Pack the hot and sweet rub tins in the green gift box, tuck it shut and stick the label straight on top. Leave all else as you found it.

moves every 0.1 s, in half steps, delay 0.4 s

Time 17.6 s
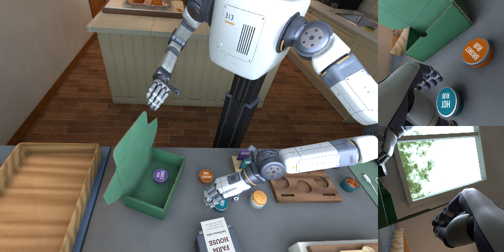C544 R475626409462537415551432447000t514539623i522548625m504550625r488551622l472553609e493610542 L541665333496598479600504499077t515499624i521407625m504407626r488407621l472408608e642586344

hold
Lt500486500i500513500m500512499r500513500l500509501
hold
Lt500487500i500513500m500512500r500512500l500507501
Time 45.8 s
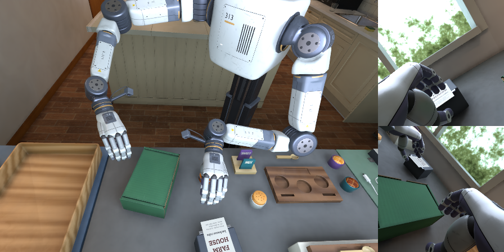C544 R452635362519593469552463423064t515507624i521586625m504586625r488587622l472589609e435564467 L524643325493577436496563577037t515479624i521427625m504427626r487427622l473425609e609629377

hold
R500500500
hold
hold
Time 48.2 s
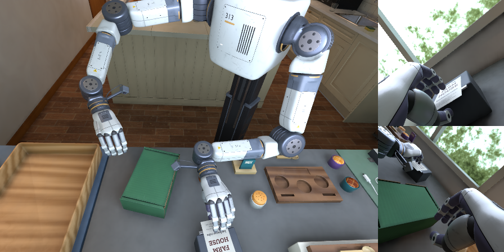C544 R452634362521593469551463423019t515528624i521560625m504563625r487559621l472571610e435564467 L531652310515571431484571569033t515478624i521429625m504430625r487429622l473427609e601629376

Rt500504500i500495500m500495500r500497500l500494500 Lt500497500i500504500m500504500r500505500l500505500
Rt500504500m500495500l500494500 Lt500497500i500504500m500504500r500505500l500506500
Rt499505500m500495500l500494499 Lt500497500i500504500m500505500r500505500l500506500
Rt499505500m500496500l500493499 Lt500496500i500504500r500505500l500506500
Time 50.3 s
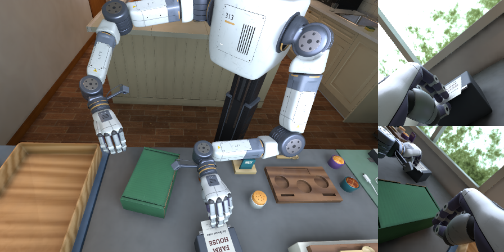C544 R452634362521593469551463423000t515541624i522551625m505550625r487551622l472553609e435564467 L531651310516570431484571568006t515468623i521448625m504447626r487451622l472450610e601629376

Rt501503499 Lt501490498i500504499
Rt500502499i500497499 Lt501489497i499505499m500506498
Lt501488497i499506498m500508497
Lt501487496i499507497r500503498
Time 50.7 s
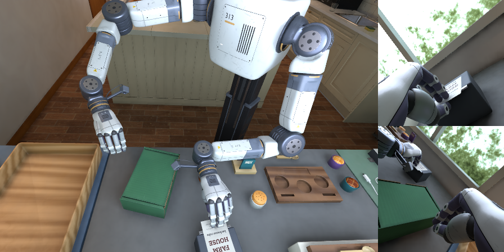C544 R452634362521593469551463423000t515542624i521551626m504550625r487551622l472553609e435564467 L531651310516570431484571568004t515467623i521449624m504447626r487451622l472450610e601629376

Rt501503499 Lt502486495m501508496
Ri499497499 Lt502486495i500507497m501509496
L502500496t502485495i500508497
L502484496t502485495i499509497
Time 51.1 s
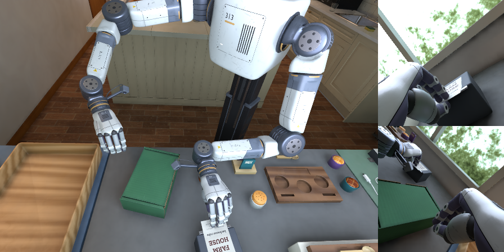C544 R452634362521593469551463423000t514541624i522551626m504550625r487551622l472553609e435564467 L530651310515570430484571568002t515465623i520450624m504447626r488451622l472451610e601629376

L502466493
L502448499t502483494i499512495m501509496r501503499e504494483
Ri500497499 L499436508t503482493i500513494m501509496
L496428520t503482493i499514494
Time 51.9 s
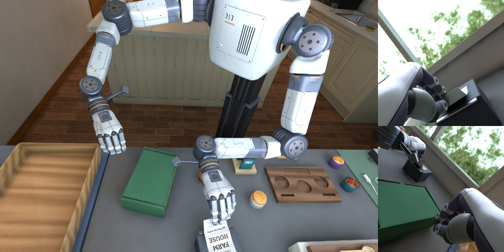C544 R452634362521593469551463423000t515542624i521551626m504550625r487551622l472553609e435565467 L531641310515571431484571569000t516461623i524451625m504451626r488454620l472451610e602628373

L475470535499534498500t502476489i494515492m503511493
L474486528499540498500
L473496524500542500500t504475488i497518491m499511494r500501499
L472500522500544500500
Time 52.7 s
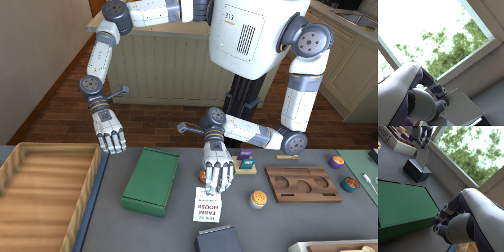C544 R452634362521593469551463423000t515542624i521551626m504550625r487551622l472553609e435564467 L522624322495571429505571571000t515461623i521452625m508451626r488455620l472451610e608629377

L473498521500544500500
L472498519501542502500
L472500519501542502500
L472500519500544500500
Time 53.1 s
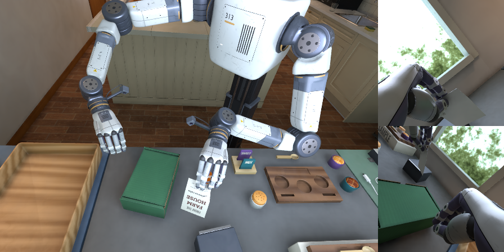C544 R452634362521593469551463423000t515542624i521551626m504550625r487551622l472553609e435565467 L516623327475570434526571566000t514460622i521451625m506451626r488456619l472451610e618625372

L472498519500544500500
L471498518500544500500
L471498518501544502500e519458454
L471500518500544500500e514456453
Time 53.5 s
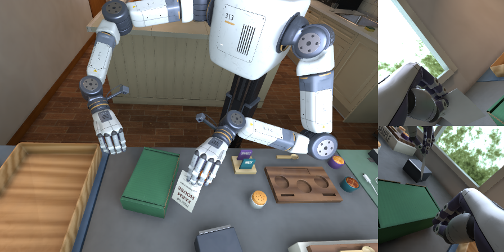C544 R452634362521593469551463423000t515542624i521551626m504550625r487551622l472553609e435565467 L510623331457571444543571556000t514460622i521451625m505451626r488456619l472451610e625619365

L471500518500544500500t507472485m501513492e509456455
L471500518500542500500
L471498518502542499500
L471498518502542499500
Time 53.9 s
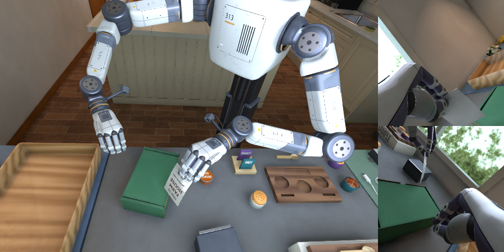C544 R452634362521593469551463423000t515542624i521551626m504550625r487551622l472553609e435565467 L504623335443570458557571541000t514460622i521452625m505451626r488456619l472451610e629612357

L469498516500544500500t507472486i497521488m503512493
L468500518501544502500
L468498518500544500500
L468498518500544500500
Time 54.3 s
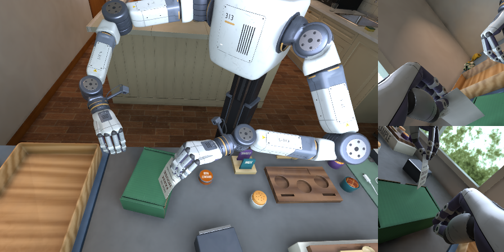C544 R452634362521593469551463423000t515542624i521551626m504550625r487551622l472553609e435564467 L498623340434571476567571524000t515460622i521451625m502451625r488456619l472451610e628604349

L465498518500542500500
L456502517502538499500
L446504518502530499500
L442506516500518500500
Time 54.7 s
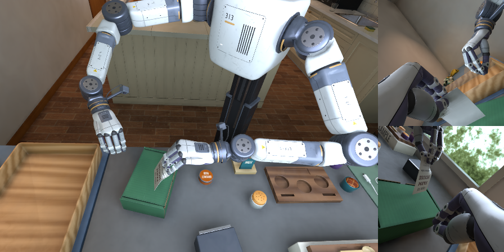C544 R452634362521593469551463423000t515542624i521551626m504550625r487551622l472553609e435564467 L491623344429571496571571504000t515460622i521451625m503451626r488456619l472451610e623595340

L450508512
L470504508i497522488
hold
hold
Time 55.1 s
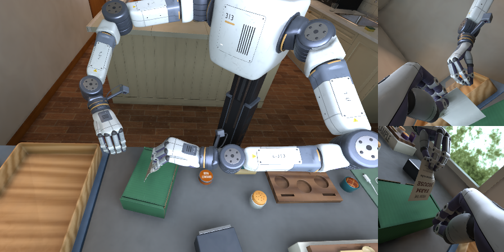C544 R452634362521593469551463423000t515542624i521551626m504550625r487551622l472553609e435564467 L483623348431571512570571487000t515460622i521451625m503451626r488455619l472451610e611590334

hold
hold
R503504497 L493512504500504500500
R508508493 L487520506500506500500
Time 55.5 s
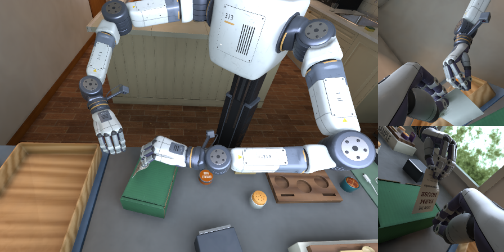C544 R452634362521593469551463423000t515542624i521551626m504550625r487551622l472553609e435564467 L477624349431571513569571486000t515460622i521451625m503451626r488455619l472451610e607590334

R511510488 L497528505
R512512487 L514528498t507473487i497523487
R515514484 L530528495
R521516482 L536528492
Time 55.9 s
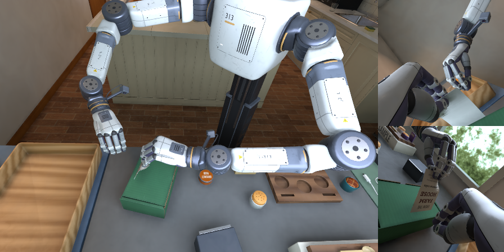C544 R452635362521593469551463423000t515542624i521551626m504550625r487551622l472553609e435565466 L477625350431571514569571485000t515460622i521451625m503451626r488455619l472451610e605591335

R520516480 L534530494
R517514483 L532534494
R514514485 L527540495
R511512488 L524542494
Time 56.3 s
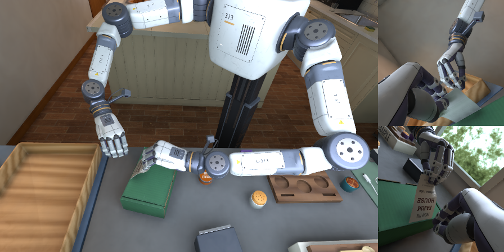C544 R455637359521593469551463423000t515542624i521551626m504550625r487551622l472553609e436567463 L479630349431571515569571484000t515460623i521451625m503451625r488455619l472451610e609594337

R511510491 L519540497500502500500
R508506491 L514536498
L507524499
hold
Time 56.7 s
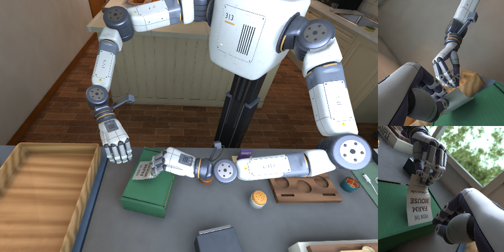C544 R458640356521593469551463423000t515542624i521551626m504550625r487551622l472553609e438569460 L485637348431571515569571485000t515460623i521451625m503451625r488455619l472451610e613598340

R501500502
R501500502
hold
hold
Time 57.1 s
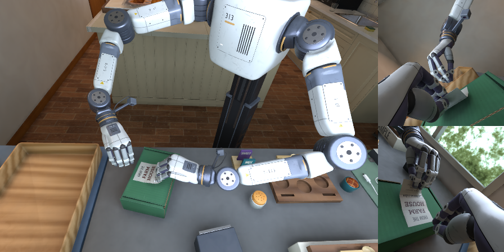C544 R459641354521593469551463423000t515542624i521551626m504550625r487551622l472553609e438570459 L488643348431570516569571484000t515461623i521451625m503452625r488455619l472451610e614601342

R504506499 Lt506473487i497524486
R510510499
R526518496
R536522492
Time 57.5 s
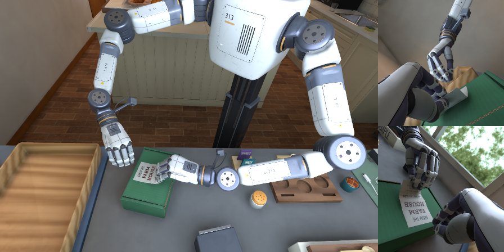C544 R459641354521593469551463423000t515542624i521551626m504550625r487551622l472553609e438570459 L488643348431571516569571484000t515461623i521451625m503452625r488455619l472451610e614601342

R539528493
R529528493
R516526497
R507522499
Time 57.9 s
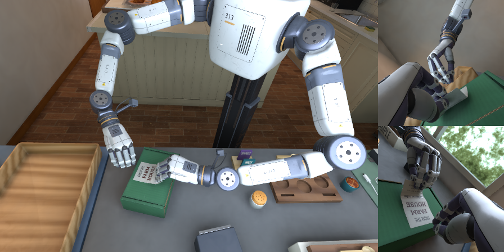C544 R462643354521593469551463423000t515542624i521551626m504550625r487551622l472553609e439571458 L488643348431571516569571484000t515461623i521452625m503452625r488455619l472451610e614601342

R500516500
R500516500t502514494i499489496m501496498
R500516500t504526487i498482492m501492496
Rt505531481i497479489m501490494
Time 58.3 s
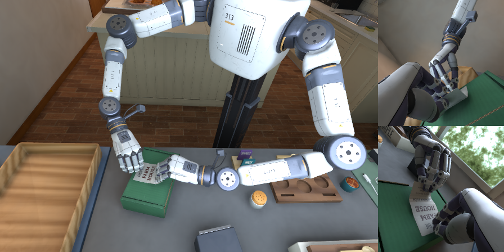C544 R467648353521593469551462423000t515542624i521552626m504550625r487551622l472553609e441575456 L488643348431571516569571484000t515461623i521452625m503452625r488455619l472451610e614600342

Rt505528483m501490495
hold
hold
Lt503486495i498513494m501506497
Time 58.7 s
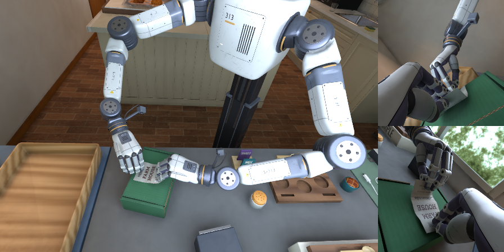C544 R467649353521593469551462423000t514547622i521552626m504550625r487551622l472553609e441575456 L488643348431571516569571484000t515461623i521452625m503452625r488455619l472451610e614601342

Rt505527484i497479490 Lt500499500i500501500m500501500
Lt500502500i498498500m500498500r500498500l500498500
Lt499503500i496495500m500495500r500495500l500495500
Lt499510500i500488499m499484499r500488501l500489500
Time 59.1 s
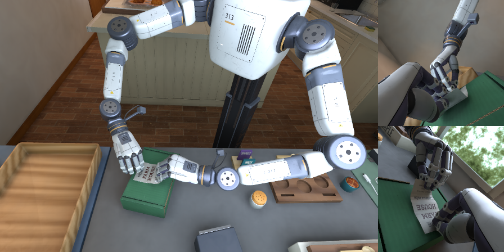C544 R467649353521593468551462423000t515548621i522552626m506550624r487551622l472553609e441575456 L488643348431571516569571484000t515461623i521452625m503452625r488455619l472451610e614601342

Rt503521489i498482492m499493497 Lt500512501i500486500m500488500l500488500
Rt502513493i499487495m498496498 Lt500511501i500491501m501492500r500490501l500492500
Rt501504497i500492497m498498500 Lt500508501m501498500r499491501l500493500
Rt500495500i500497499m499501501
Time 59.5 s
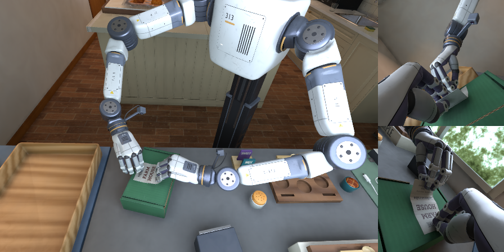C544 R467649353520593468551462423000t515548621i521552626m506550624r487551622l472553609e441575456 L488643348431571516569571484001t515464623i521448625m503448625r488452619l472447609e614601342

Rt500495501i499499500 Lt500502500
Rt501509496i498492497m500498500 Lt500499500r500499501
Rt503522489i497483492m501494497
Rt505529484i497480490m501492496 Lt500498500
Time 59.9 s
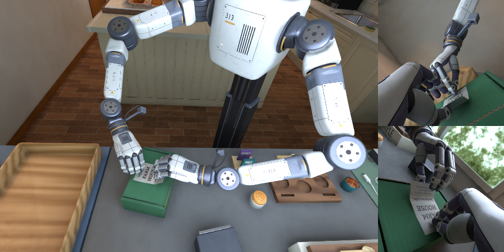C544 R468649353521593468551462423000t514546621i523551626m503549624r487551622l472553609e441576456 L488643348431571516569571484025t515477624i521437626m504437625r488438621l472435610e614601342

Ri498481490 Lt500498500
Lt500497500
L497502497
Rt507526485i498480490m502491496 Lt500498500
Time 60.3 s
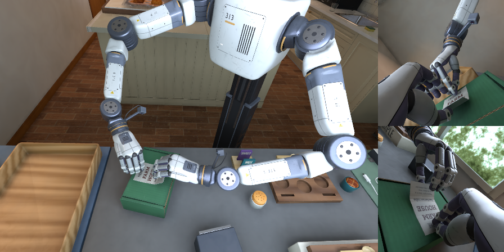C544 R468649353521593468551462423000t513547620i521551625m503549624r487551622l472553609e441576456 L488643348431571516569571484025t515477624i521437626m504437625r487436622l472434610e614601342

Lt499498500
Ri498480490
Rt505518490i498485493m502494497
Rt503510495i499490496m502496499
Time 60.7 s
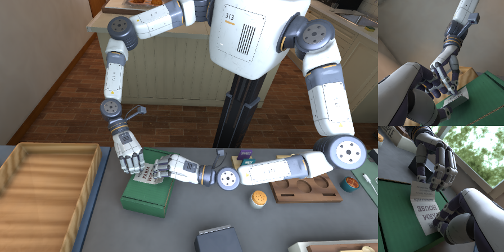C544 R468649353521593468551462423000t513549620i521551625m502549624r487551622l472553609e441576456 L488643348431571516569571484022t515474624i521437626m504437625r487436622l472434610e614601342

Rt503502498i502494498m502498500 L500502497
Rt502494501i503497500m501500501 L512502495
R497512500t500493501i499499500 L525502492t499501500
Rt499494501i499499500 L535500491
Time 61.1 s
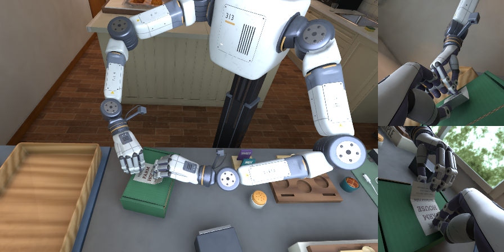C544 R468649353521593468551462423000t512550620i518552626m502550624r487551622l472553609e441576456 L488643348431571516569571484021t515473624i521437626m504437625r487436622l472434610e614601342

R498512501 L539502490499500498500t500499500
Rt499495501 L544508480499500496500t500497500e537488502
Rm500502502 L548514466498498491500
Ri500499500 L551522455499498487500t500498500
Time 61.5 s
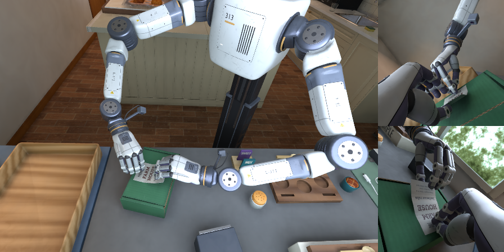C544 R468649353521592468551462423000t514547620i523552626m504549624r487551622l472553609e441576456 L491643347431571515569571484021t515473624i521437626m504437625r487436622l472434610e617600342

Ri501500500 L550530454497498484500
Ri500501500m499502501 L531544465498498483500
R498512501 L511556482498496486500
R506512500 L490550495499498490500
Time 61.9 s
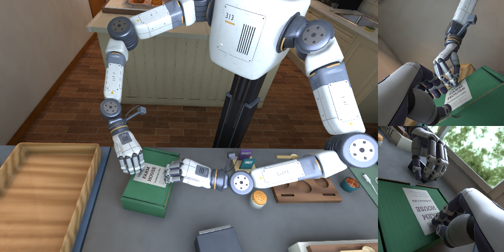C544 R468649353521592468551462423000t514545620i523551626m504549624r487551622l472553609e441576456 L500644343433573514571568484019t515470624i521437626m504437625r487436622l472434610e624596341

R513512499 L481536503499498493500
R526512496m500502502 L483518502
R536512495t501510496i500495498m500499500
R540512494t504522489i498488494m501495498
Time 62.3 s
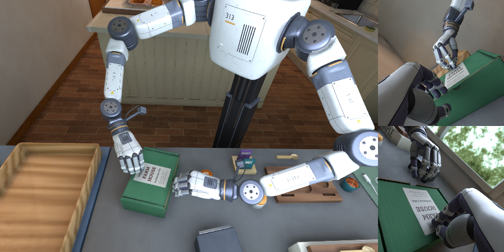C544 R468649353521593468551462423000t513544620i523549625m503549624r487551622l472553609e441576456 L506653337440579512578561484018t515470624i521437626m504437625r487436622l472434610e623595340

R540512494t505529485i497484492m501493497
R537512494t505527486i496487493 Lm500499501
R537512494
R539512493i499486492
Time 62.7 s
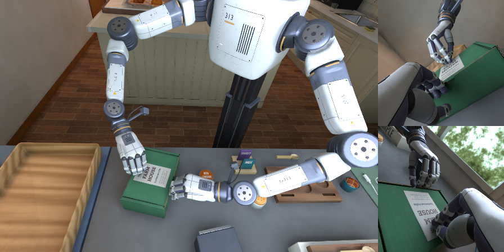C544 R472649352520593468551462423000t513545620i523547625m503548623r487551622l472553609e441575455 L504656337442581511579559484018t515470624i521437626m504437625r487436622l472434610e621596340

R539512493i500485492
R540512494t507523487
R537512494t505516491i500489495m503493497
R531512496t504509496i501494498m502495499 Lm500498500
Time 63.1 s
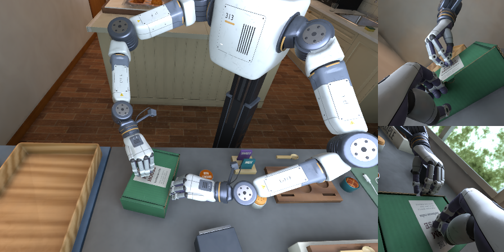C544 R478650351520593468551462423000t512551619i519546624m502550624r487551622l472553609e442575452 L504656337442581511579559484018t515470624i521437626m504437625r487436622l472434610e621596340

R526510496t503501499i503498500m502497500
R517510498t502493502i505504502m501498501
hold
Rt499493501i501504501m500500501
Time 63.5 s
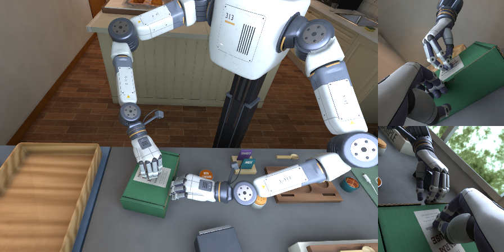C544 R485650349520593468551462423000t510550619i518546624m502552624r487551622l472553609e443575450 L504656337442581511579559484018t515470624i521437626m504437625r487436622l472434610e621596340

hold
Rt499493501i502504501 Lm500498501
Rt499494501
Rt498494501
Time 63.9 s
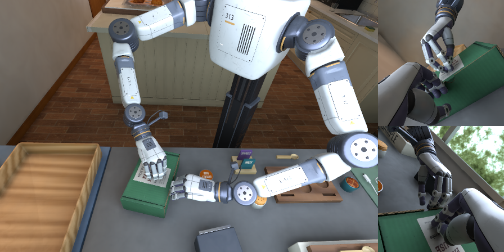C544 R488650348520593468551462423000t513549619i523547625m503550625r487551622l472553609e444575449 L504656337442581511579559484018t515470624i521437626m504437625r487436622l472434610e621596340

R500500503t498491502i503509503m500503502r500502500l499503500 L504494499t500512500i500488500m500487501r500490500l501489500
R500482503t497480503i504519504m499513503r500513501l498511501 L517484495t500516500i500484500m499479500l500487500
R489460509t497469503i503531505m498526503r500524501l499524501 L531464496m499478500r500489500l500487499
R467442521t500473501i500527502m500526499r500525500l500521500 L543446500m500487499r500492500
R444440536t502484501i499519500m502516499r500515499 L546428510m500501500
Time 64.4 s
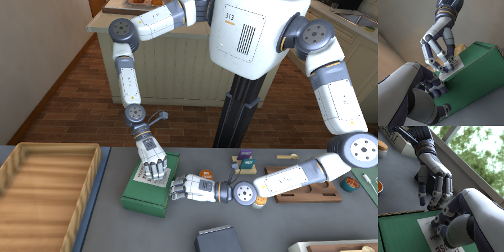C544 R488650348520593468551462423000t513547618i523546624m503550624r487551622l472553609e444575449 L504656337442581511579559484019t515470624i521437626m504436625r487436622l472433610e622596340

R427446548i498508499m502507499r500506499l502508499 L543416518m501506500
R419452553t502499501i498508498 L538410525m500506500
R416454553i498506498m500500499 L534414526m500503500
R416456550t501501501i499506498 L530426522
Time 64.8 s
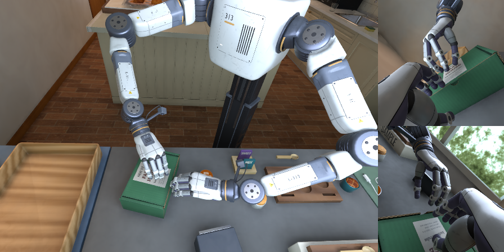C544 R484642351521593469551463423044t511516622i525574630m502576626r487576622l471576610e440566453 L510649337442581511579559485053t515485624i521421626m504414625r487422622l472418609e630588339

R420458549t501501501i499501498 L523442517
R432464544i499498498e488484556 L515464511
R447472533
R466484519 L500496500
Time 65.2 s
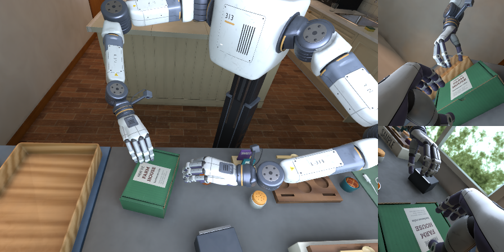C544 R469633361521593469551462423052t513513623i523581628m503580626r487579622l473582610e434559466 L517632341442581511579559484050t515486624i521421626m504420625r487421622l472418609e639576338

R484492506t501501501m501500500
Ri499500500
hold
hold
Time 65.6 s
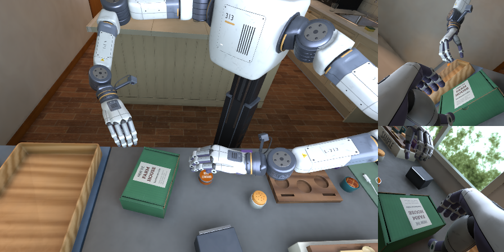C544 R457626369521593469551462423051t514514624i522580626m503579625r487579622l473582610e433557475 L520626344442581511579559484050t515486624i521421626m504420625r487421622l472418609e642572338

hold
L500500500
R500500500
L503500500
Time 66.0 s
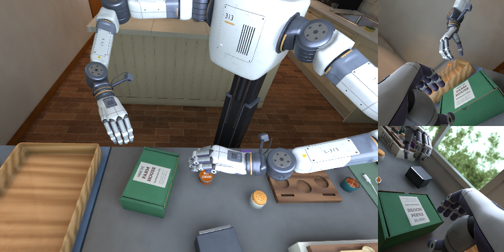C544 R456626369521593469551463423050t515515624i521580626m504579625r487579622l473582610e433557475 L520626343442581511579559484050t515486624i521421626m504420625r487421622l472418609e642572338

hold
hold
hold
R503506495t500505500i500495500m500495500r500495500l500497500
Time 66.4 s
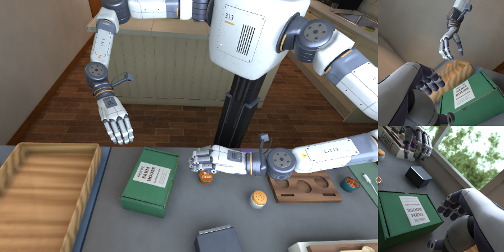C544 R456626369521593469551463423050t515515625i521580626m504579625r487579622l473582610e433557475 L520626343442581512579559484050t515486624i521421626m504420625r487421622l472418609e642572338

R509514489
R517522483t500505500i500494500m500495500r500495500l500497500
R520526480t500504500i500494500m500495500r500495500l500497500
R523528477t500504500i500494500m500495500r500495500l500497500
R524530479t500504500i500493500m500495500r500495500l500497500
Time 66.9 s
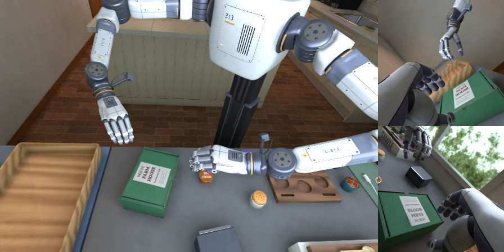C544 R456626369521593469551463423045t515517625i521577626m504577625r487577622l473580610e433557474 L520626343442581511579559484050t515486624i521421626m504420625r487421622l472418609e642572338

R524530479t500505500i500493500m500495500r500495500l500497500
R523530477t500505500i500493500m500495500r500495500l500497500
R523530477t500505500i500493500m500495500r500495500l500496500
R523530477t500505500i500493500m500495500r500495500l500496500
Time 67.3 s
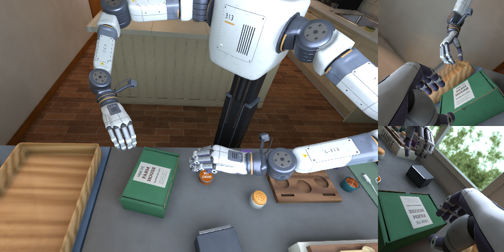C544 R460631365521593469551463423033t515522625i521569626m504570625r487570622l473576610e434561469 L520626343442581511579559484050t515486624i521421626m504420625r487421622l472418609e642572338

R523530477t500505500i500493500m500495500r500495500l500496500
R523528477t500505500i500493499m500495500r500495500l500495500
R523528480t500505500i500493499m500495500r500494500l500495500
R521526482t500505500m500495500r500494500l500494500
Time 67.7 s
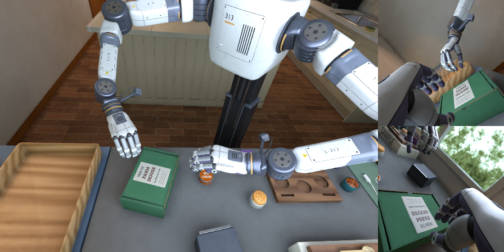C544 R464637361521593469551463423019t515528625i521560626m504564625r487564622l473572610e436565464 L520626343442581511579559484050t515486624i521421626m504420625r487421622l472418609e642572338

R518522484t500506500m500495500r500494500l500494500
R512516487t500506500m500495500r500495500l500494500
R506508492t500506500m500495500l500494500
R503504497t500505498i500498499m500498499l500492500
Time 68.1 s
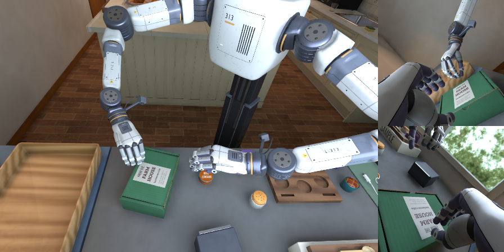C544 R469642356521593469551463423005t515534625i521552625m504557625r487557622l472566610e438569459 L520626343442581511579559484050t515486624i521421626m504420625r487421622l472418609e642572338

Rt502516494i500491497m500496498
Rt502520492i499489496m500495498
Rt501510497i499494498m500498499
Rt501502499i499497499m500501500
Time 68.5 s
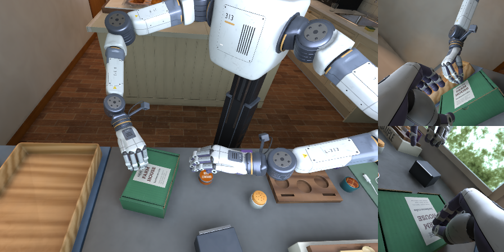C544 R471645354521593469551463423000t515540625i521551625m504551626r487551622l472558610e439571457 L520626343442581511579559484050t515486624i521421626m504420625r487421622l472418609e642572338

Rm500501500
Ri500497499m500499500
R500502500t501503499m500499500
R500510500
R500520500
R500524500
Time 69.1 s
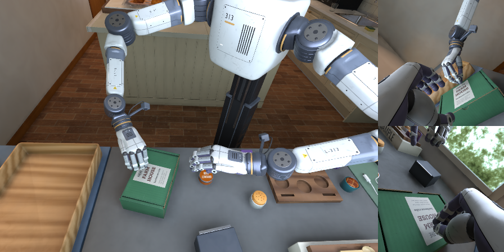C544 R471645354521593469551463423000t514542624i521551626m504550625r487551622l472553610e439571457 L520626343442581511579559484050t515486624i521421626m504420625r487421622l472418609e642572338

R500520500
R500516500
R501518502t502515494i499491496m500496498
R502518506t504526486i498483492m501492496 L499500498
R505516512t505531481i498479489m501490494
